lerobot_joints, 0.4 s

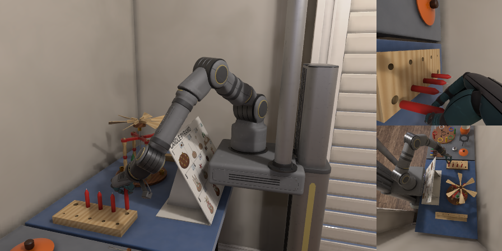R joints -62 52 -5 91 -64 54 80, 422 300 103, 15 -60 -79, 97 24 0, 3, tips 13 27 105, 13 48 106, 5 37 54. Torso joints 588. Base. Camera -5 1032 537, 27 -93 -25, -96 -28 0
{"j1.pos": -61.7, "j2.pos": 51.9, "j3.pos": -4.7, "j4.pos": 90.6, "j5.pos": -64.4, "j6.pos": 54.1, "j7.pos": 79.8, "grip.pos": 4, "thumb_x.pos": 12.7, "thumb_y.pos": 27.0, "thumb_z.pos": 104.5, "index_x.pos": 13.2, "index_y.pos": 48.4, "index_z.pos": 105.9, "middle_x.pos": 5.4, "middle_y.pos": 36.9, "middle_z.pos": 54.2, "t1.pos": 588.1, "forward.pos": 0.0, "left.pos": 0.0, "turn_left.pos": 0.0}

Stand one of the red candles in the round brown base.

{"j1.pos": -52.6, "j2.pos": 48.7, "j3.pos": -8.0, "j4.pos": 91.3, "j5.pos": -58.4, "j6.pos": 56.3, "j7.pos": 76.6, "grip.pos": 0, "thumb_x.pos": 13.7, "thumb_y.pos": 37.4, "thumb_z.pos": 101.6, "index_x.pos": 15.0, "index_y.pos": 39.2, "index_z.pos": 102.6, "middle_x.pos": 5.4, "middle_y.pos": 37.7, "middle_z.pos": 53.1, "t1.pos": 588.0, "forward.pos": 0.1, "left.pos": -0.1, "turn_left.pos": 0.0}
